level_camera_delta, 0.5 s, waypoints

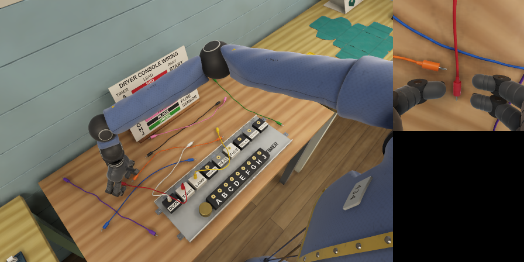R -326 1004 484, -7 100 1, -35 -2 -94, 34, tips 0 -29 159, 15 28 160, -15 28 160. Base. Camera 1031, -1 80 60, 100 2 0

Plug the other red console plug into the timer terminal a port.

R501518499500498500486t500505500i500491500m500491500 B500500500
